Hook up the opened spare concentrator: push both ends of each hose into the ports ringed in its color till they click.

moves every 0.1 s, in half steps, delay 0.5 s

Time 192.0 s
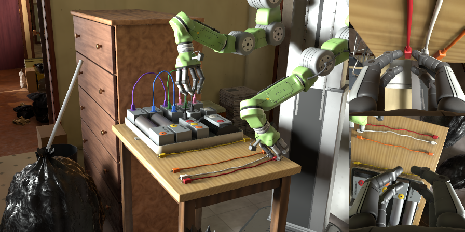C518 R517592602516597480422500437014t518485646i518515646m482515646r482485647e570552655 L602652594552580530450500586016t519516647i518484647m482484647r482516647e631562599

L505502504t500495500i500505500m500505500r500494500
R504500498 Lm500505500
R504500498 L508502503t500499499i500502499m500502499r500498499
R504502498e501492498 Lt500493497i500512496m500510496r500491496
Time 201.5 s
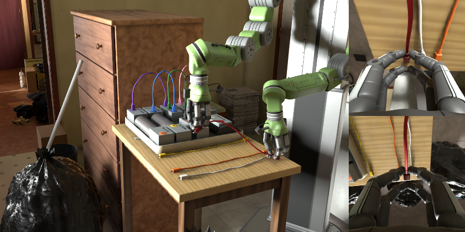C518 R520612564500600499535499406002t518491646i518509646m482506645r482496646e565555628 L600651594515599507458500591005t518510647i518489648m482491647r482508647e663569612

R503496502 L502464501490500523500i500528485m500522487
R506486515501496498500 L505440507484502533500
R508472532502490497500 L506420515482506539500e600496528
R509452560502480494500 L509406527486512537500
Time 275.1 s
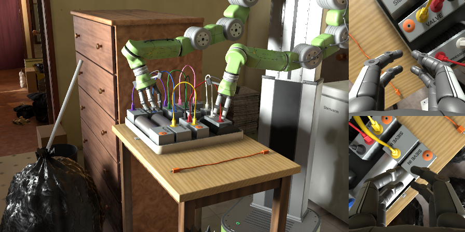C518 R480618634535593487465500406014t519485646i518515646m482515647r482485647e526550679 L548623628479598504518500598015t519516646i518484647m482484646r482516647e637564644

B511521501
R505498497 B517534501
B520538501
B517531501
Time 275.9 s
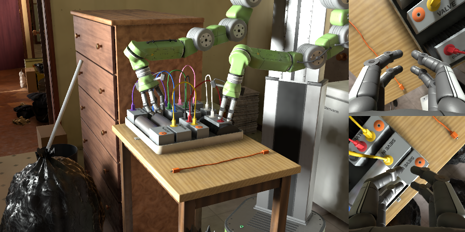C518 R484618625535593487465500406014t519485646i518515646m482515647r482485647e530550671 L554623620480598503517500599015t519516646i518484647m482484646r482516647e641564637

hold
hold
hold
hold
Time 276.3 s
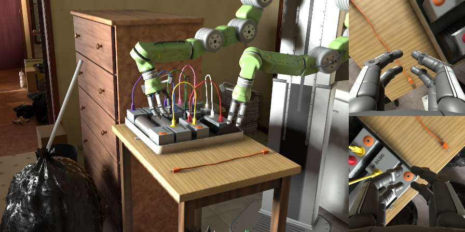C518 R490618615534593488465501406014t519485646i518515646m482515647r482485647e535550662 L559623610480598504517499599015t519516646i518484647m482484646r482516647e646564629

hold
hold
hold
R504498498500498503500 L519506502499492492500
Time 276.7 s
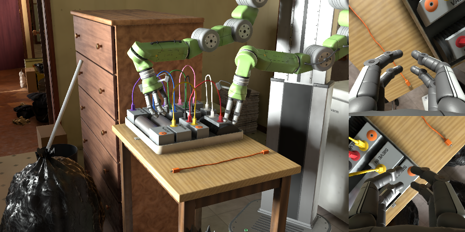C518 R488618619534593487465500406014t519485646i518515646m482515647r482485647e534550663 L557623613480598503517500599015t519516646i518484647m482484646r482516647e645564629

R511498489501494506500 L541516497498482483500
R518498481502490507500 L563528494498472473500
R519498479504488508500 L577534497499466466500
R519500479503486510500 L580536499500464462500
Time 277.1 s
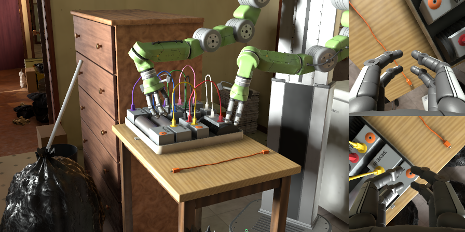C518 R488618618534593487465500406014t519485646i518515646m482515647r482485647e535550662 L558623612480598503517500599015t519516646i518484647m482484646r482516647e645564629

R516500482503486510500 L580536499503462461500
R516500482501486508500 L578538498505462461500
R518500481501486508500 L577538497508462461500
R518500481501488508500 L572542493511466460500
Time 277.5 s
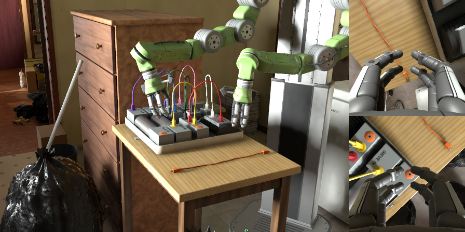C518 R490618616532594490469500405014t519485646i518515646m482515647r482485647e536551661 L567628612494600501502500600015t519516646i518484647m482484646r482516647e646563629

R516500482502490507500 L563542491513470461500
R511498489501494506500 L539538495513480467500
R507498495500496503500 L517530498511490473500
L503516500507498485500
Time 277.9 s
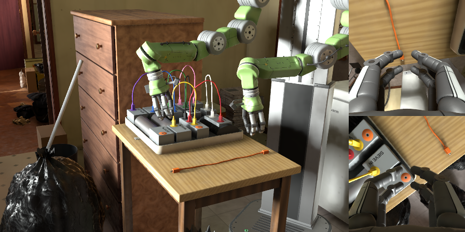C518 R493618612526596494479500402014t519485646i518515646m482515647r482485647e540553659 L583635612520598505476500597015t519516646i518484647m482484646r482516647e645561629

L500504500502500494500
L502500501
hold
hold
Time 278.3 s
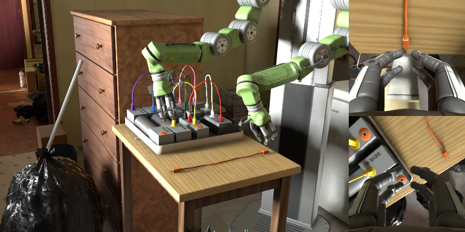C518 R495619608522597496485500401014t519485646i518515646m482515647r482485647e543554657 L594643611542589519458500591015t519516646i518484647m482484646r482516647e637560624

hold
R503498500 L503498500
R503498500 L503498500
hold
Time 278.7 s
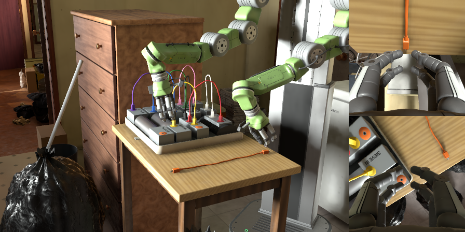C518 R495619609522597497486500401014t519485646i518515646m482515647r482485647e543554657 L594645611547586521458500591015t519516646i518484647m482484646r482516647e632559622

hold
L502512497503502492500
L501524496508502486500
L501530496508502486500
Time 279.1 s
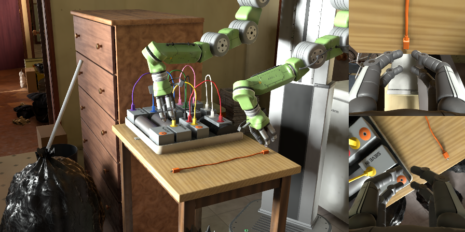C518 R495619608522597497486500401014t519485646i518515646m482515647r482485647e543554657 L594645611546586521458500591015t519516646i518484647m482484646r482516647e632559622

R501500498 L500530497505500491500
L503526500501500496500
L504518501
L504508501
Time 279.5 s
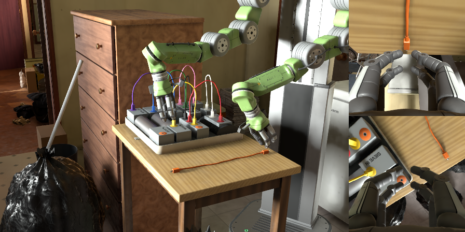C518 R495618609522597497486500401014t519485646i518515646m482515647r482485647e543554657 L595646610550584522459500591015t519516646i518484647m482484646r482516647e630559621

hold
hold
Li500499500e512532504
hold
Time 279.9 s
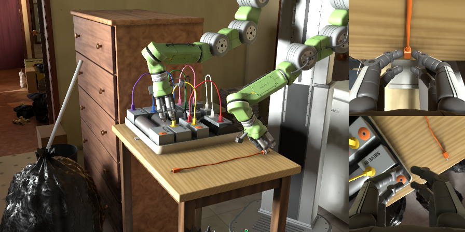C518 R495619608522597497486500401014t519485646i518515646m482515647r482485647e543554657 L594652610555580525459500591015t519516646i518484647m482484646r482516647e622560617

hold
L504500501t500498500i500502500m500502500r500497500
R504498498 L506500502t500496500i500504500m500505500r500495500e503506500
Lr500495500e506510502
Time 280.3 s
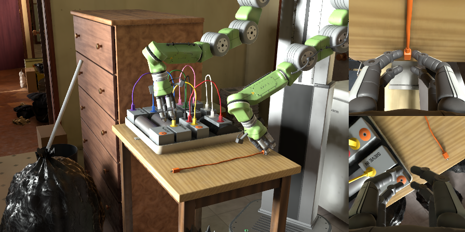C518 R495619608522597497486500401014t519485646i518515646m482515647r482485647e543554657 L594653610554580524459500591015t518516646i518485646m482484646r482516647e621561617

R504498498 L508500503t500496500i500504500m500505500r500496500
R504498498 Lt500495498i500509497m500507497r500492497e504514501
R505500497 L508498503500500500500t500488494i500518492m500516492r500483491e510510503
R510506487501494506500 L506482502495500509500t500484491i500524487m500520488r500478487e536514513
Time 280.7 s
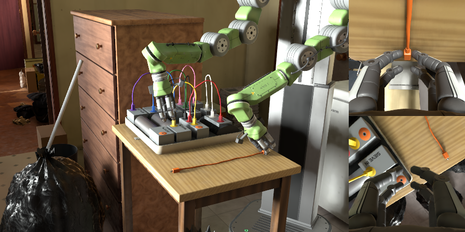C518 R495619608522597497486500401014t519485646i518515646m482515647r482485647e543554657 L594653610554580524459500591014t518515646i518485646m482485646r482515647e622561617

R517512475501486511500 L504458501491500521500t500487494i500519491m500513493r500486493
R528518458500478516500 L506436502487500533500t500491497i500514494m500508497r500492497
R535526446501474518500 L512426504483498538500t500488495i500518492m500511495r500488494
R537530437500470523500 L513418506482498542500t500486494i500520491m500514494r500485493
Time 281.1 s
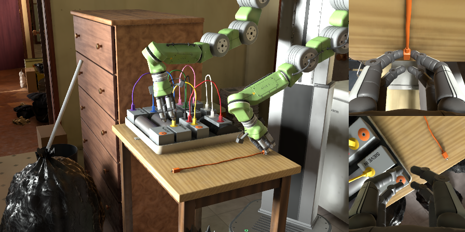C518 R495619608522597497486500401014t519485646i518515646m482515647r482485647e543554657 L595652610554580524459500591010t518513647i518487647m482492645r482508646e623562618

R539534431499468524500 L513418506481500544500t500483492i500523489m500517491r500483491
R541538425496466525500 L512418504480500545500t500482492i500525488m500519490r500481490
R543540422495464526500e522512485 L509422505480498545500e607502536
R545546421492462527500e522504485 L508430503481498541500t500483492m500518490e593506530
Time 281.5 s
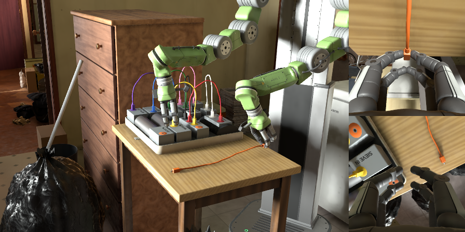C518 R498622601515599499497500400014t519485646i518515646m482515647r482485647e546556655 L595644610540590518459500591009t518512646i518488646m482494644r482505644e636564623

R546552422490462525500 L508440503483498535500t500484492i500524488m500517491r500482490
R537554443492472519500 L506458502490500523500i500523489r500483491
R522552469496484512500 L503478502496500512500t500485493m500516492r500484491
R509536489496492505500e508528499 Le509508502
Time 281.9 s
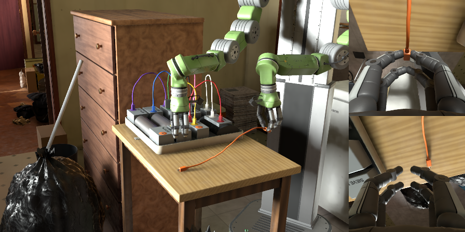C518 R506630587499600500520500402014t519485646i518515646m482515647r482485647e553560648 L596628611509599505458500591008t518512646i518488646m482494644r482505644e660562632

Re505524507 L499500502499500502500
R500502503497500500500 L499500502
R500498503 Li500522490m500515492r500484492
hold
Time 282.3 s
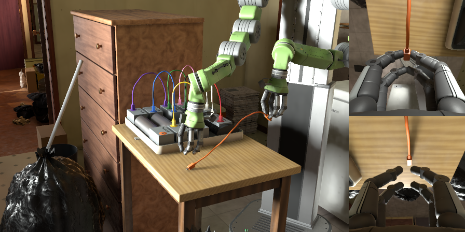C518 R514640573485599494541501409014t519485646i518515646m482515647r482485647e560562643 L597617611488599495458500591008t518512646i518488646m482494644r482505644e677562637

Lr500485492
hold
R500500503 L502500501
hold
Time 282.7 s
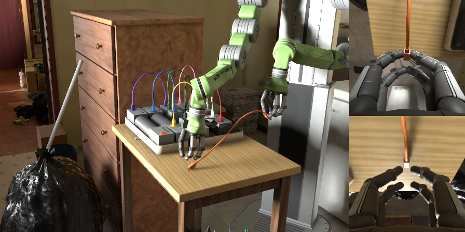C518 R514644572484598492543500410014t519485646i518515646m482515647r482485647e561565643 L596617611487599494457500591008t518512646i518488646m482494644r482505644e678563638

hold
L502498504
hold
R502502501
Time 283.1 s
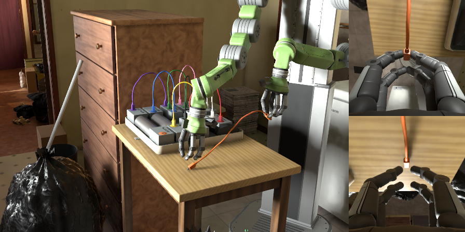C518 R514644572484598492543500410014t519485646i518515646m482515647r482485647e561565643 L597617611487599494457500591008t518512646i518487646m482494644r482505644e678563638

R506512502
R508522503500502500500
R511526506
R510524503
R511520506
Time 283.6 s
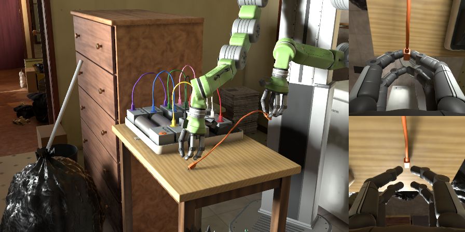C518 R514644572484598492543500410014t519485646i518515646m482515647r482485647e561565643 L597617611487599494457500590008t518512646i518487646m482494644r482505644e678563638

R508512503
R506506505
hold
hold
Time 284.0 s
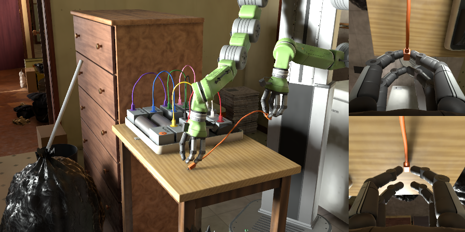C518 R515648572484598492542500409014t519485646i518515646m482515647r482485647e561566643 L597617611487599494457500591008t518512646i518487646m482494644r482505644e678563638

hold
Rt500504500i500496500m500495500r500504500
Rt500505500r500505500
Rt500505500i500495500m500495500r500505500
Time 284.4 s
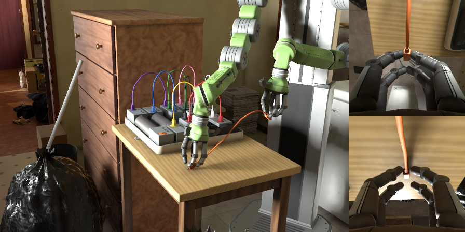C518 R517651573484598492542500409014t519485646i518515646m482515647r482485647e562567643 L597617611487599494457500591008t518512646i518487646m482494644r482505644e678563638

Rt500505500i500495500m500494500r500505500
Rt499500500i500499500m500495500r500505500
Rt500499500m500494500r500505500
Rt500504498i500495498m500496498r500503498
Rt500512495i500485493m500487493r500512493
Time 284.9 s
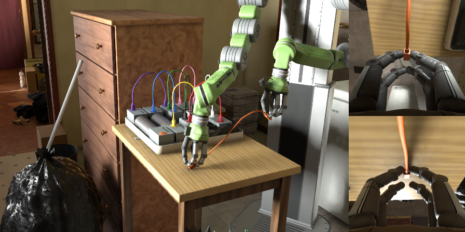C518 R517651573484598492542500409007t519489647i518512647m482511647r482488647e562567643 L597617611487599494457500591008t518512646i518487646m482494644r482505644e678563638

Rt500518492i500476488m500479487r500521488
Rt500519490i500473485m500476485r500524486
R499490504500502500500 L502506501501500498500
R498470509501504498500m500478487 L500522500502502494500
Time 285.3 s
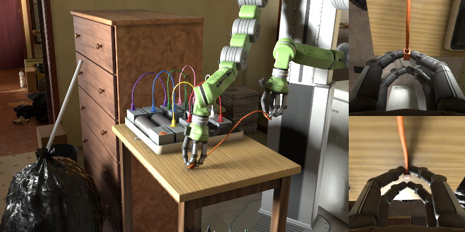C518 R517651573484598492542500409007t518489647i518511647m482507647r482493647e562567643 L597617611487599494457500591008t518512646i518487646m482494644r482505644e678563638

R493446515502506494500 L500542500504502488500
R491422521505506491500 L497562500507504485500
R490406525506508489500 L497574500508504481500
R491400528506510487500 L497580500508504481500
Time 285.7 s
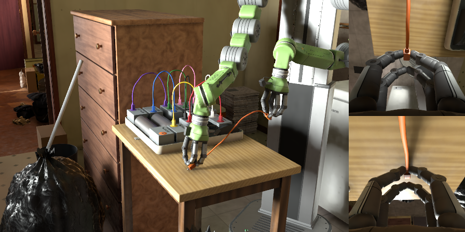C518 R517651573484598492542500409002t518492646i518510646m482504645r482494645e562567643 L597617611487599494457500591008t518512646i518487646m482494644r482505644e678563638

R489398530506510487500 L497580500508504481500e451526484
R489400527506510487500 L498584499508506481500
R490410525506508487500 L498580499506506482500
R494434518505506491500 L500568500504502488500
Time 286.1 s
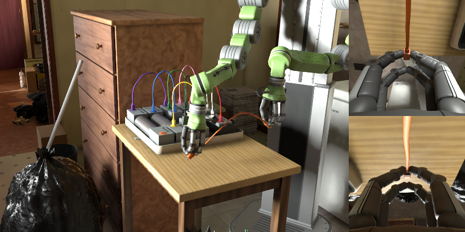C518 R515639576487599495539500408002t518492646i518510646m482504645r482494645e562566646 L597627611496600498459500591008t518512646i518487646m482494644r482505644e674564636

R497460513505504494500 L499546502502502494500
R502482507502502497500 L502522501
L502506501
hold
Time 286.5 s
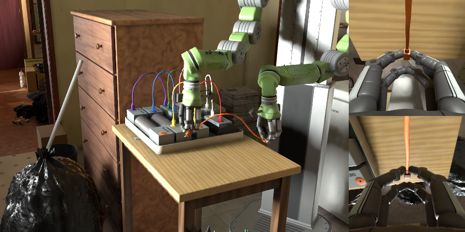C518 R513619582496600498532499405002t518492646i518510646m482504645r482494645e559561648 L596644611511599504463500593008t518512646i518487646m482494644r482505644e663569633

hold
Lt500491497i500513495m500509496r500491496
L500500500t500499499i500502499m500502499r500498499
L500498500t500501500i500499500m500499500r500501500
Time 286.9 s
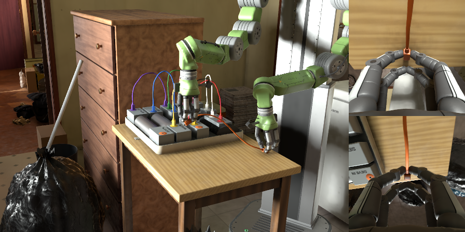C518 R512612584500600500530500404002t518492646i518510646m482504645r482494645e557557647 L596652611516599506464500593008t518512646i518487646m482494644r482505644e657571631

R502498501 L500498500t500501500i500499500m500499500r500501500
L499498502t500502500i500498500m500498500r500502500
L497498500t500502500i500498500m500498500r500502500
L491494498t500503500i500497500m500497500r500503500
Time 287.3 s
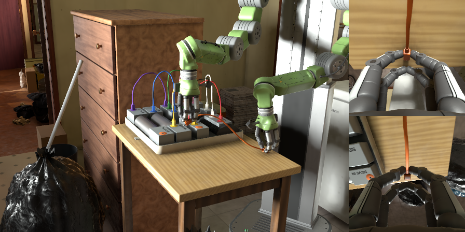C518 R512612584500600500530500404002t518492646i518510646m482504645r482494645e557557647 L596652611515599506464500593009t518512646i518487646m482494644r482505644e657571631

L487492494500498500500t500502500i500498500m500496501r500506501
Li500499500m500494501r500507501
Lm500495502
Lm500495501r500504501
